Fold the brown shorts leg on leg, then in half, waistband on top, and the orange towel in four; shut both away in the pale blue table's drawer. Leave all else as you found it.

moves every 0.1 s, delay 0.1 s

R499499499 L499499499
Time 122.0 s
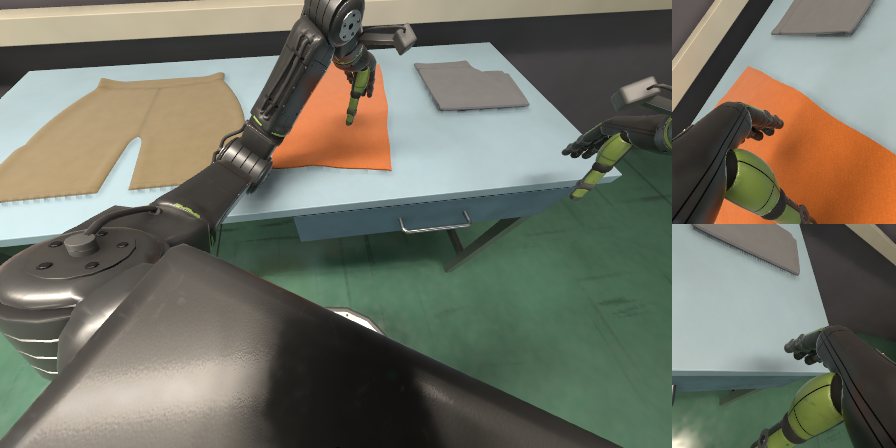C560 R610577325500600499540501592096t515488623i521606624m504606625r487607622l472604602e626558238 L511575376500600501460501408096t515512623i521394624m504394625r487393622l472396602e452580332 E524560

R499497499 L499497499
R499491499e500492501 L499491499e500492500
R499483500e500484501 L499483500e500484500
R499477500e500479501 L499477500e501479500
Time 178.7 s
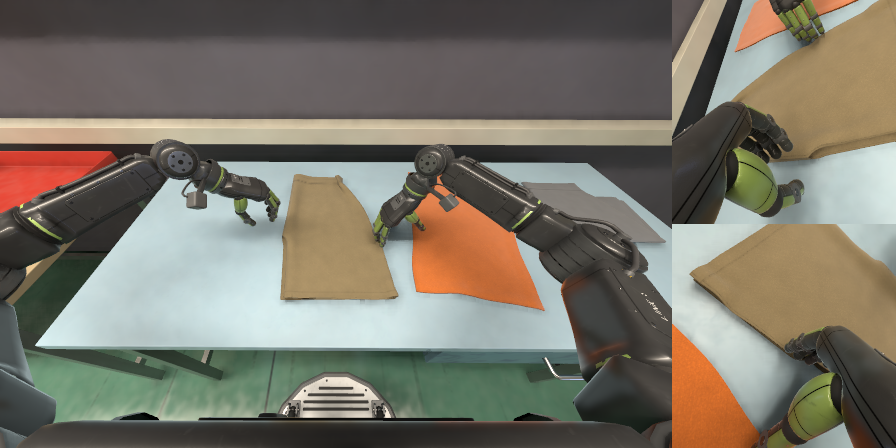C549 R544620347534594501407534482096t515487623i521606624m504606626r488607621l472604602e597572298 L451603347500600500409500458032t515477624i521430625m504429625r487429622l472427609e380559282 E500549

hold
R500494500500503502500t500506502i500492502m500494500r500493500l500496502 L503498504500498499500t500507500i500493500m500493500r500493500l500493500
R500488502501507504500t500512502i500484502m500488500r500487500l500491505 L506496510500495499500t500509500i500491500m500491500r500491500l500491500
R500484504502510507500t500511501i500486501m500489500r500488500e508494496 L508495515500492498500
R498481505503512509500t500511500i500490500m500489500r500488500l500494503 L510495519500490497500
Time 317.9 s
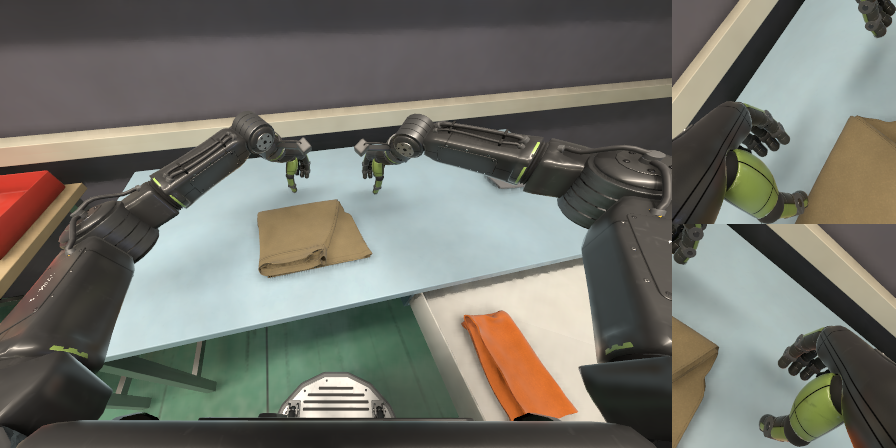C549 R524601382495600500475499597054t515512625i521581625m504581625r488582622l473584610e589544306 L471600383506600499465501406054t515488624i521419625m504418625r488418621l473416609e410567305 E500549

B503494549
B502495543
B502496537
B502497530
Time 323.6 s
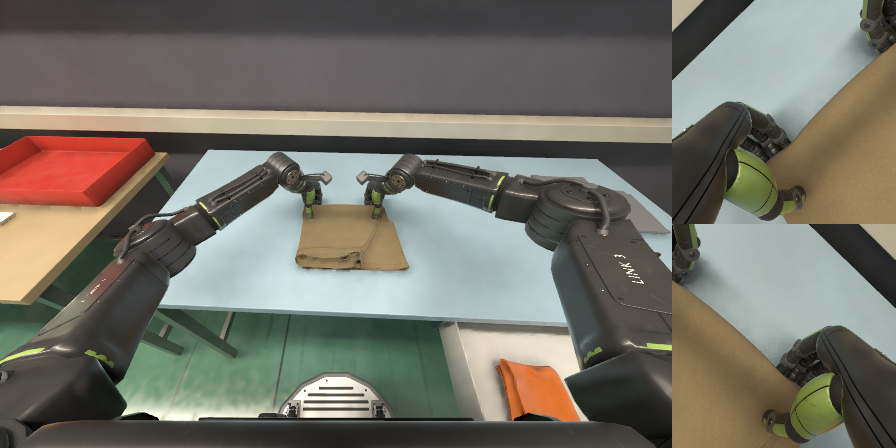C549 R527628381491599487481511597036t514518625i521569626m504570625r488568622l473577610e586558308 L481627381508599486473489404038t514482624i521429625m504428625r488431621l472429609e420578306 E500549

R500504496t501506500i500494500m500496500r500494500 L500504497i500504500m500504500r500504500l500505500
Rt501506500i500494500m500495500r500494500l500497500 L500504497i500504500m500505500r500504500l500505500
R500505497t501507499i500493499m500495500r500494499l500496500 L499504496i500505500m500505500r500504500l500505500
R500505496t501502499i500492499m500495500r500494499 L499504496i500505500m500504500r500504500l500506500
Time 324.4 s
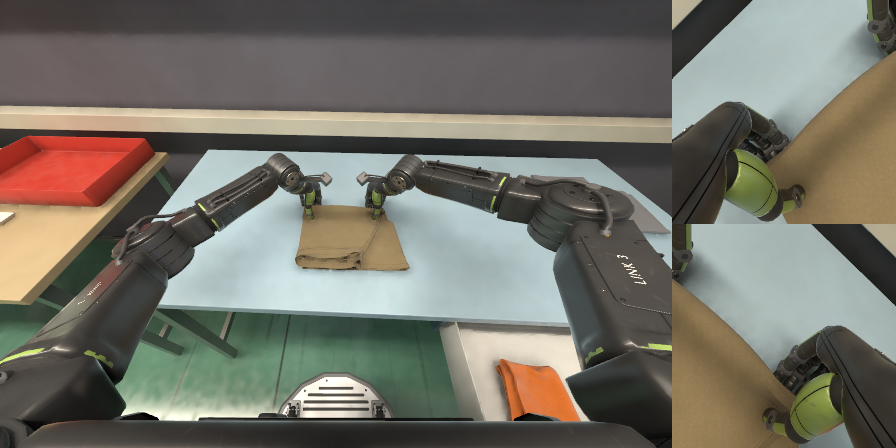C549 R527628379491599486481512597025t515519624i521560626m504559626r488555622l473568610e587558307 L481627380508599486473489404027t514482624i521439626m504440625r488440621l472442609e420578305 E500549

Ri499492499m500494500r500494500l500494500 Li500506500m500505500r500505500l500506500
Ri499497499m500494499r500494500l500494499 Li500506500m500505500r500505500l500506500
Rm500493499l500494499 L499503497i500508499m500505500r500505500
R501503497m500493499l500494500 Li500508499m500506500r500506500
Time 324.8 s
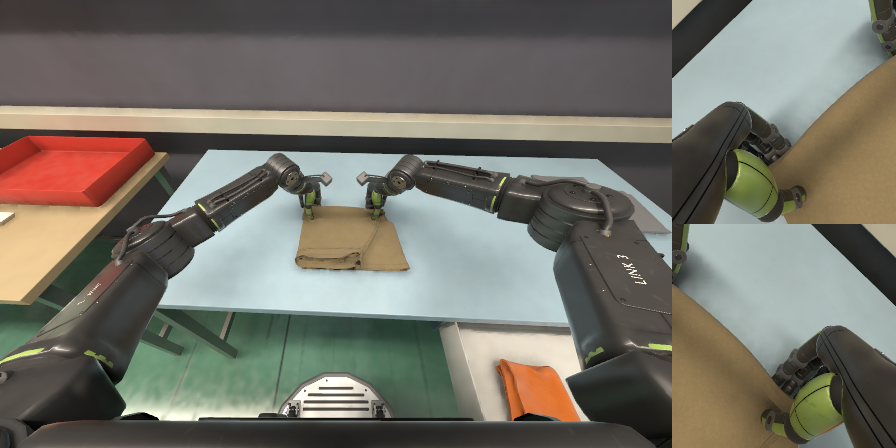C549 R527628379490599486481512597022t516518625i521556626m504553626r488548622l472560609e587558307 L481627380508599486473489404023t515483624i521445626m504445626r487447622l472450610e420578305 E500549

Rt500506499i500498499m500496499r500499499l500494500 L499502498i500508498m500506499r500506500
Rt500517498i500492498m501497498l500491500 Li500507498m500506499
Rt502531493i499485495m501494496 Lt500484498i499507497m500503498r500503499
R500502499t503542484i498479490m501491494 Lt502469493i498513494m501506496
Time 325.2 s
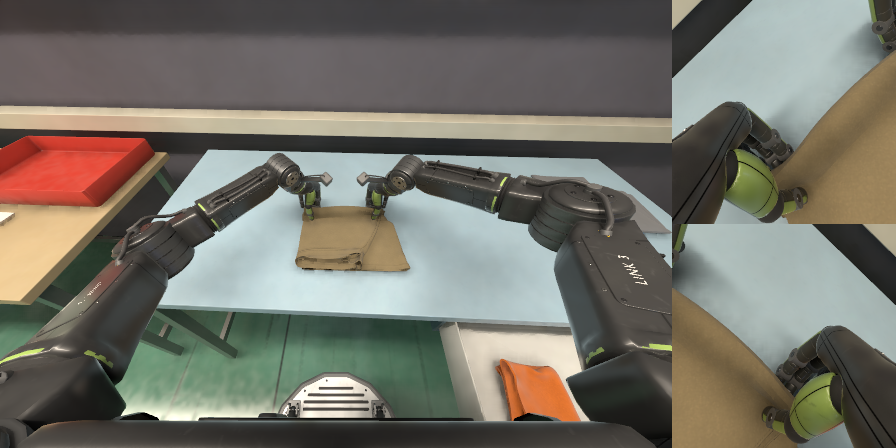C549 R527628379490599486481512597013t516522624i521552625m504549625r488547621l472552609e587558307 L481627379508599486473489404019t515485624i522450625m504451626r487451622l472451609e420578305 E500549

Rt504542481i498478489m501488494 Lt504456485i497520490m501509494
R501503499 Lt504457483i497522489m501510495
Ri497477489m501487494 Lt504460483i497523488m501511495
Rt504539481i497475488 Lt504460482m500513494
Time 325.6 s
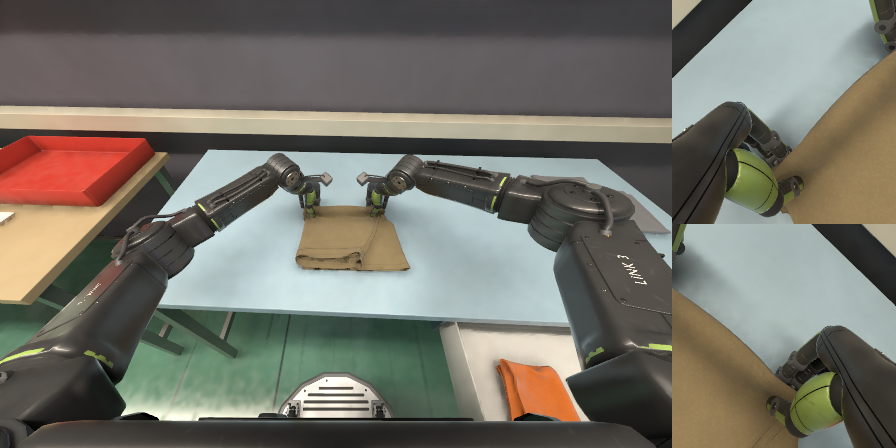C549 R527628379490599486481512597004t516531623i521551625m503548625r487547622l472549609e587558307 L481627379508599486473488404006t516473624i521452625m505452624r487451622l472451609e420578305 E500549

Rm502487493 Lt504458481
Rt504540481i497475487
hold
Rt504541480
R501500498i497475487 L498500499
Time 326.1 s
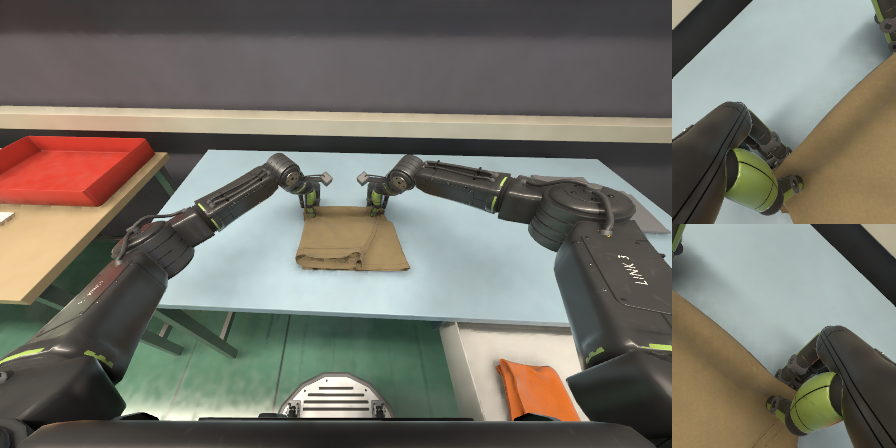C549 R527628379490599487481511597003t516531624i521550626m504549626r487547622l472549609e587558307 L481627379508599486473489404005t516472624i521452625m505452625r487451622l472451609e420578305 E500549

R501494497500500499500 L498494498
R501485496501500499500 L498485497501499501500
R502475495 L498476496502499501500t504458480
R502470493502501500500 L498470494502500500500
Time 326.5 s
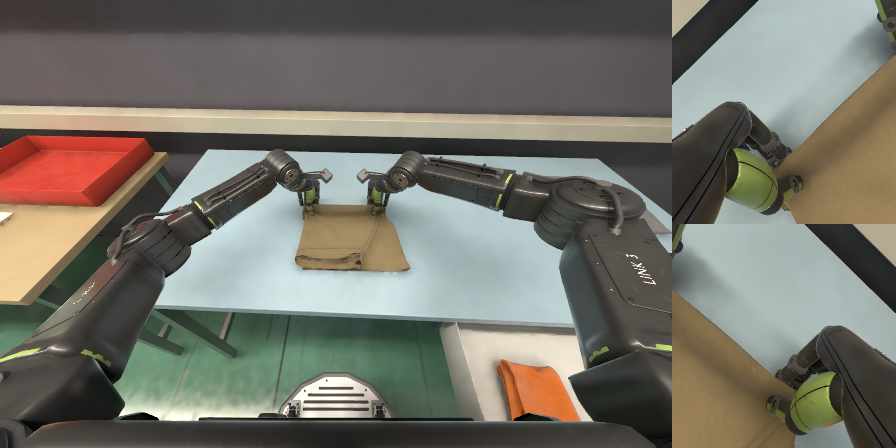C549 R527624378491599487481511598003t516532624i521550626m504549626r487547622l472549609e588556306 L481622378508599486474489404005t516472624i521452625m505453625r487451622l472451609e419577305 E500549

R501470491503501499500 L498470492502500500500
R500472489503500499500 L497470491503500500500
R500472488502500500500 L497470489503499500500
R500476488502500500500 L498475488502499500500
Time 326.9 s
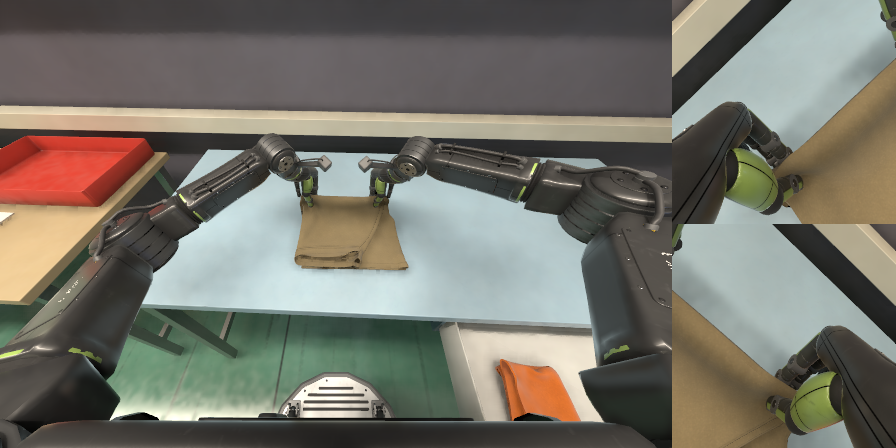C549 R528610374491599492482507598003t516532624i521550626m504549626r487547622l472549609e594549304 L480609375508599491475493404005t516472624i521452625m505452625r487451622l472451609e414573305 E500549

R500480489502500500500 L498480490502500500500
R501488492 L498487494
R500494497e501495499 L498494497
L499497499500500500500
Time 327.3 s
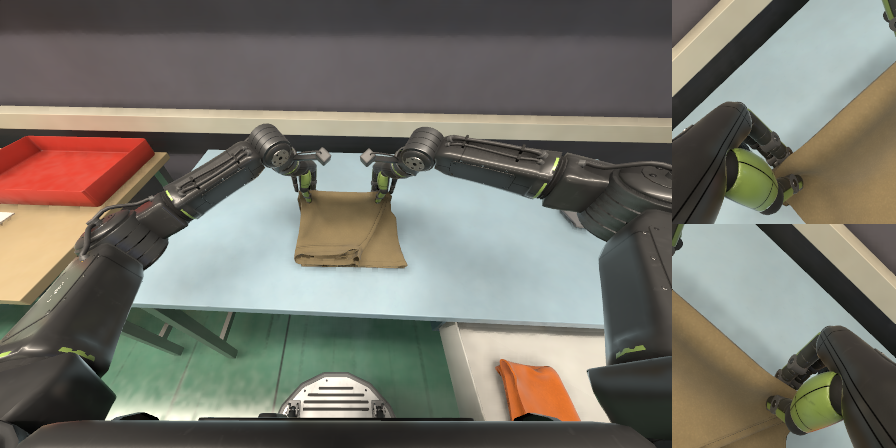C549 R527605371491599494482505598003t516532624i521550626m504549626r487547622l472549609e596547302 L480603372508599493474495403005t516472624i521452625m505452625r487451622l472451609e412571304 E500549

R501499500
hold
hold
R501493495 L499492495
R500487491501500500500 L499486491501500500500
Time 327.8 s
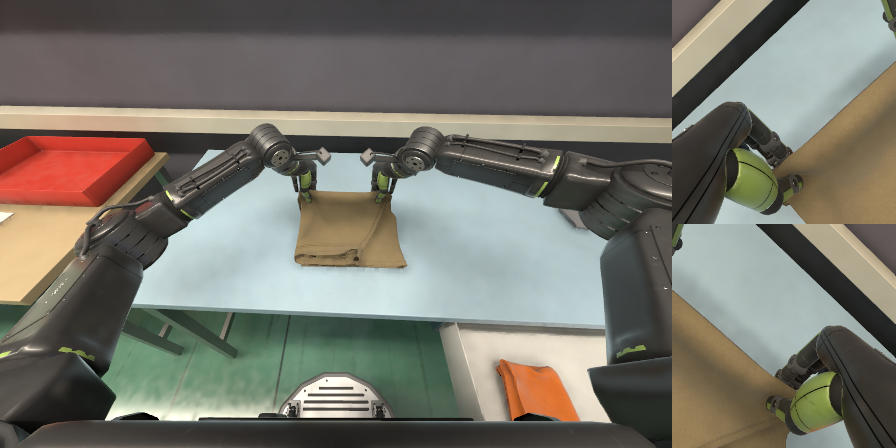C549 R527605371491599493482505598003t516532624i521550626m504549626r487547622l472549609e596546302 L480603372508599493474495403005t516472624i521452625m505452625r487451622l472451609e411571304 E500549

R500480486 L499478486502500499500
R499474482502500500500 L499473482502500500500
R499473480502500499500 L498472480502500500500
R499474479 L499473479
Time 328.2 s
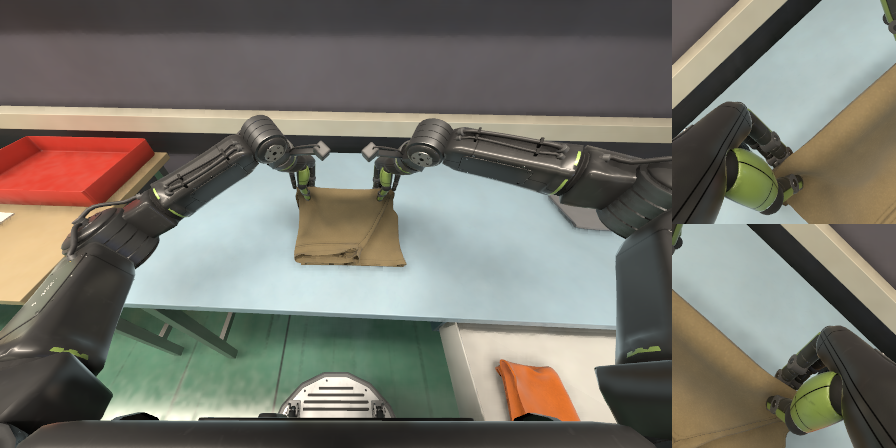C549 R527597366491599495482503598003t516532624i521550626m504549626r487548622l472549609e599543300 L480595366508600495475497403005t516472624i521452625m505452625r487451622l472451609e409569303 E500549

R499475477501500500500e507486492 L499475478501500500500e492487500
R499476476502500500500 L499476477502500500500
R499478474502500500500 L499476475502500500500
R499477475 L500476475
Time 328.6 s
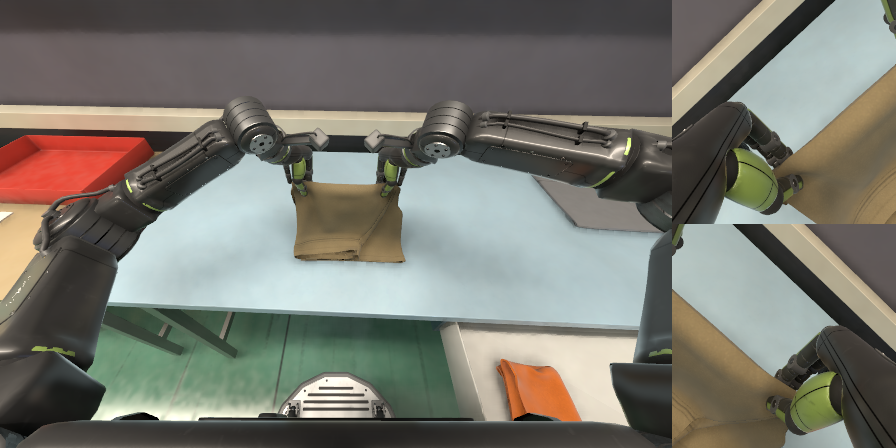C549 R527585356492600498482500598003t516532624i521550626m504549626r487548622l472549609e603536296 L480584357508600498475500403005t516472624i521452625m505452625r487451622l472451609e405563303 E500549

R498477476501500500500 L500476476501500500500
R498476477 L499475478
R499475478 L499474479
R499474480 L500473480
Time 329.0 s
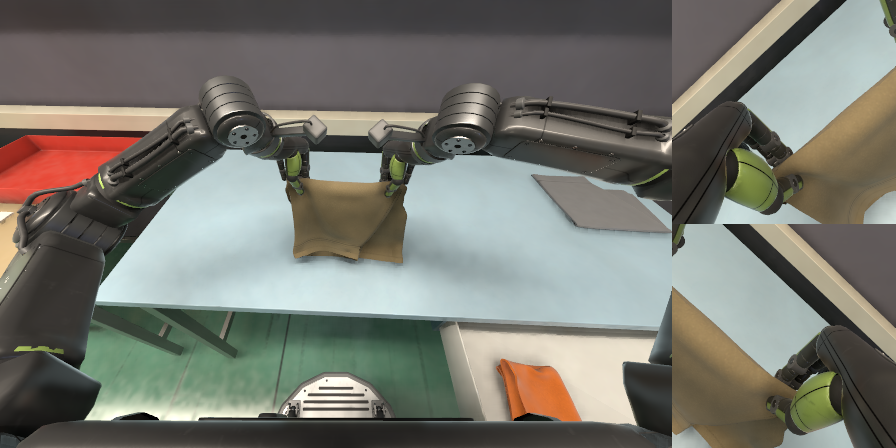C549 R526575346491600501482498598003t516532624i521550626m504549626r487548622l472549609e606532292 L480574347508600500475503403005t516472624i521452625m505452625r487451622l472451609e403559303 E500549

R499477484e500486495 L500477484
R499484489 L500483489
R500491495 L500490494
hold
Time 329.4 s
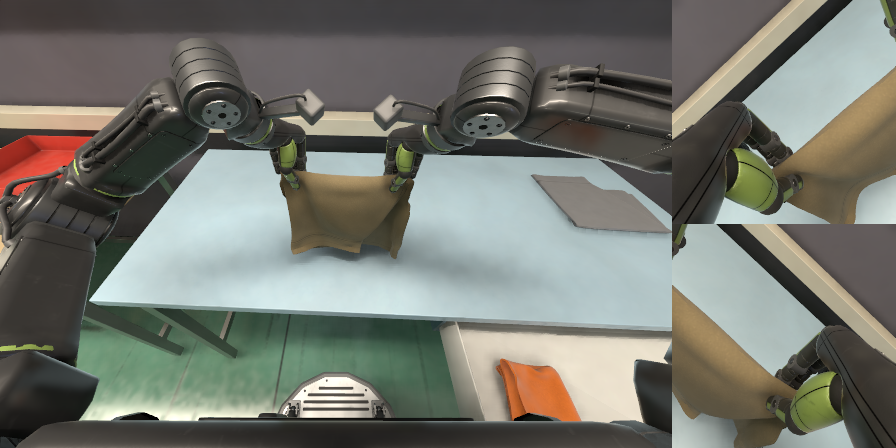C549 R526566340491600501482498598003t516532624i521550626m504549626r487548622l472549609e607527290 L480565341508600500475503403005t516472624i521452625m505452625r487451622l472451609e403554304 E500549

hold
hold
hold
R499498498
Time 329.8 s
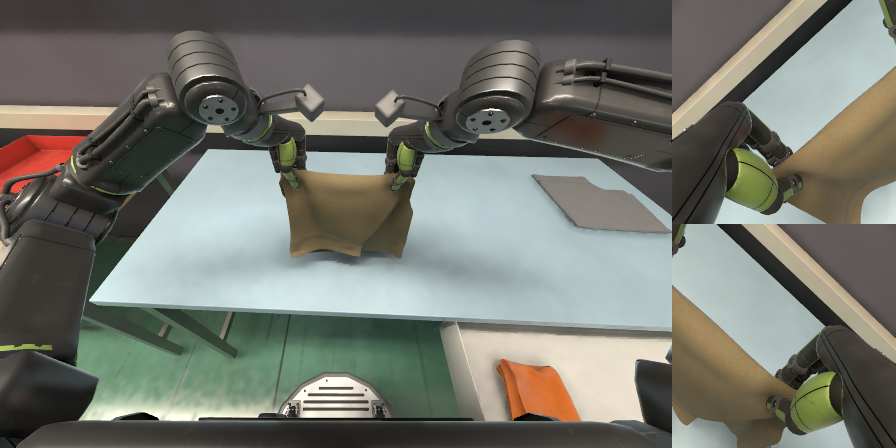C549 R526566340491600500482498598003t516532624i521550626m504549626r487548622l472549609e607527290 L480564340508600500475502403005t516472624i521452625m505452625r487451622l472451609e403554304 E500549

hold
L499499499
hold
R500499499
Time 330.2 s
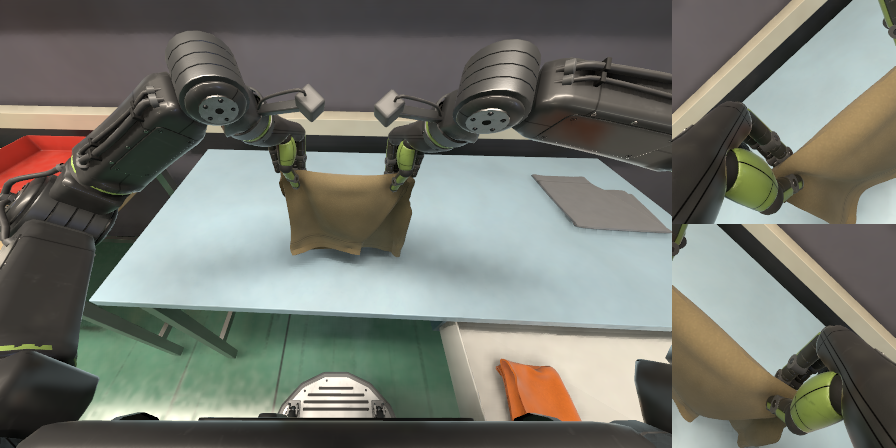C549 R526566339491600500482498598003t516532624i521550626m504549626r487548622l472549609e607527290 L480564340508600500475502403005t516472624i521452625m505452625r487451622l472451609e403554304 E500549

B497499500
B489495500
B478491499
B467487499
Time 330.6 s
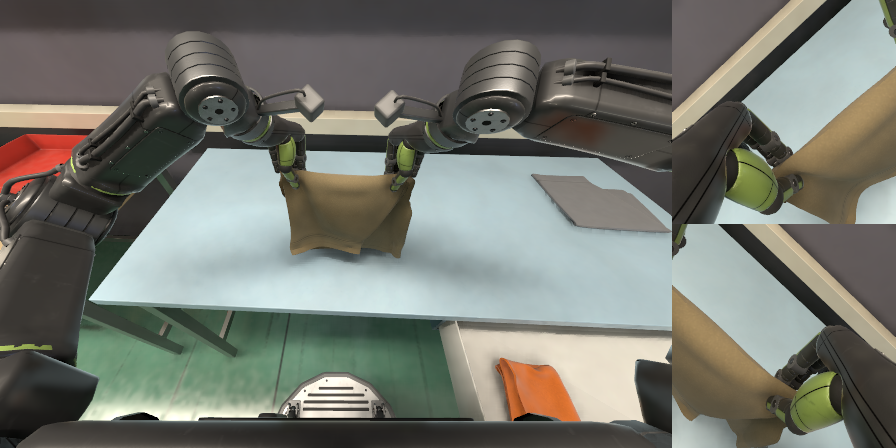C549 R526566339492600500482499598003t516532624i521550626m504549626r487548622l472549609e609527286 L480565340509600499475502403005t516472624i521452625m505452625r487451622l472451609e405553300 E500549

B458483499
B451480498
B445478498
B442477498
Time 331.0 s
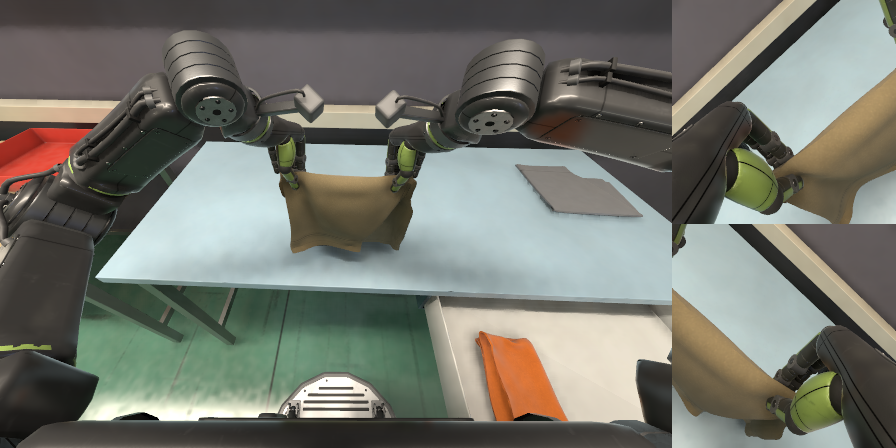C549 R526566338491600500482498598003t516532624i521550626m504549626r487548622l472549609e608527289 L480564339508600500475502403005t516472624i521452625m505452625r487451622l472451609e403553303 E500549

B441476498
B442476498
B445478498
B451480498
